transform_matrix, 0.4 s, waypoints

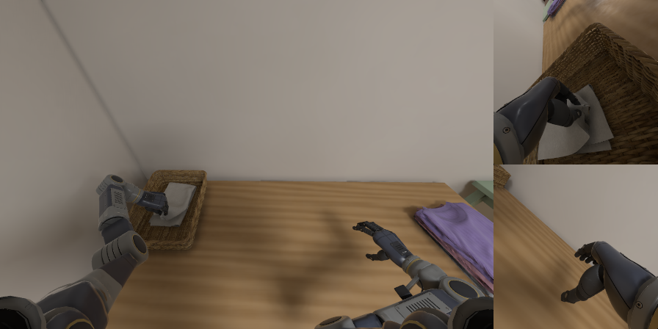R 378 -431 923, 45 13 -88, 85 23 47, 83, tips 15 -3 124, 21 96 125, 4 96 125, -13 96 121, -27 95 107. L 526 383 873, 11 -1 -99, -6 100 -2, 0, tips 12 -38 123, 17 -56 125, 7 -45 63, -10 -43 56, -22 -42 51. Base. Head 0 42. Camera 117 0 1543, 74 0 -67, 0 -100 0
right matrix: -0.266 0.851 0.453 0.378 0.964 0.235 0.126 -0.431 0.001 0.470 -0.883 0.923; gripper: 0.083; thumb: 0.015 -0.003 0.124; index: 0.021 0.096 0.125; middle: 0.004 0.096 0.125; ring: -0.013 0.096 0.121; little: -0.027 0.095 0.107
left matrix: -0.993 -0.057 0.106 0.526 -0.059 0.998 -0.009 0.383 -0.105 -0.016 -0.994 0.873; gripper: 0.000; thumb: 0.012 -0.038 0.123; index: 0.017 -0.056 0.125; middle: 0.007 -0.045 0.063; ring: -0.010 -0.043 0.056; little: -0.022 -0.042 0.051
base: 0.000 0.000 0.000
head: 0.001 0.732

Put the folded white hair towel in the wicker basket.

right matrix: -0.266 0.851 0.453 0.378 0.964 0.234 0.126 -0.431 0.001 0.470 -0.883 0.923; little: -0.027 0.097 0.107
left matrix: -0.991 -0.066 0.119 0.530 -0.067 0.998 -0.008 0.382 -0.118 -0.016 -0.993 0.886; thumb: 0.019 -0.073 0.105; index: 0.023 -0.024 0.106; middle: 0.006 -0.044 0.063; ring: -0.011 -0.043 0.056
base: -0.001 0.000 0.000
head: 0.001 0.735
